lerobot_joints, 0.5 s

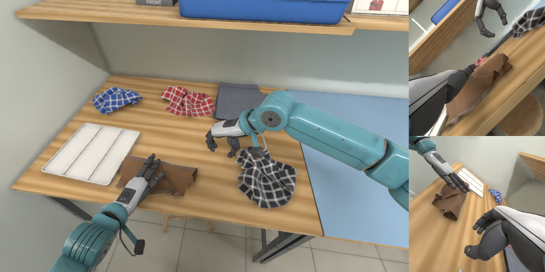R joints 73 24 -74 94 69 -58 -4, 500 10 872, 0 0 -100, 36 93 0, 40, tips 15 19 124, 21 74 125, 4 74 126. L joints -26 12 -5 132 -6 -34 14, 380 220 779, 43 -3 -90, -90 7 -43, 28, tips 56 -104 74, 26 -141 100, 4 -153 102. Torso joints 272. Base. Head 9 49. Camera 159 12 1324, 65 10 -75, 15 -99 0
{"right_j1.pos": 73.0, "right_j2.pos": 23.6, "right_j3.pos": -74.5, "right_j4.pos": 93.6, "right_j5.pos": 68.9, "right_j6.pos": -58.5, "right_j7.pos": -3.8, "right_grip.pos": 42, "right_thumb_x.pos": 14.9, "right_thumb_y.pos": 19.3, "right_thumb_z.pos": 124.0, "right_index_x.pos": 21.2, "right_index_y.pos": 74.3, "right_index_z.pos": 125.3, "right_middle_x.pos": 4.1, "right_middle_y.pos": 74.2, "right_middle_z.pos": 125.5, "left_j1.pos": -26.3, "left_j2.pos": 12.4, "left_j3.pos": -5.2, "left_j4.pos": 131.9, "left_j5.pos": -5.9, "left_j6.pos": -33.8, "left_j7.pos": 14.2, "left_grip.pos": 29, "left_thumb_x.pos": 55.6, "left_thumb_y.pos": -104.0, "left_thumb_z.pos": 74.4, "left_index_x.pos": 26.2, "left_index_y.pos": -140.8, "left_index_z.pos": 100.4, "left_middle_x.pos": 4.0, "left_middle_y.pos": -153.4, "left_middle_z.pos": 102.1, "t1.pos": 271.7, "forward.pos": 0.0, "left.pos": 0.0, "turn_left.pos": 0.0, "pan.pos": 8.7, "tilt.pos": 48.8}

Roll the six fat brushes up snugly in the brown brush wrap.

{"right_j1.pos": 73.0, "right_j2.pos": 23.6, "right_j3.pos": -74.5, "right_j4.pos": 93.7, "right_j5.pos": 68.8, "right_j6.pos": -58.5, "right_j7.pos": -3.8, "right_grip.pos": 42, "right_thumb_x.pos": 15.0, "right_thumb_y.pos": 19.2, "right_thumb_z.pos": 124.0, "right_index_x.pos": 21.2, "right_index_y.pos": 74.3, "right_index_z.pos": 125.3, "right_middle_x.pos": 4.1, "right_middle_y.pos": 74.3, "right_middle_z.pos": 125.5, "left_j1.pos": -25.7, "left_j2.pos": 13.0, "left_j3.pos": -6.0, "left_j4.pos": 130.2, "left_j5.pos": -10.0, "left_j6.pos": -33.1, "left_j7.pos": 19.0, "left_grip.pos": 30, "left_thumb_x.pos": 55.4, "left_thumb_y.pos": -104.1, "left_thumb_z.pos": 74.3, "left_index_x.pos": 26.5, "left_index_y.pos": -143.4, "left_index_z.pos": 96.7, "left_middle_x.pos": 4.1, "left_middle_y.pos": -152.9, "left_middle_z.pos": 102.3, "t1.pos": 271.8, "forward.pos": 0.1, "left.pos": 0.1, "turn_left.pos": 0.0, "pan.pos": 8.7, "tilt.pos": 48.8}
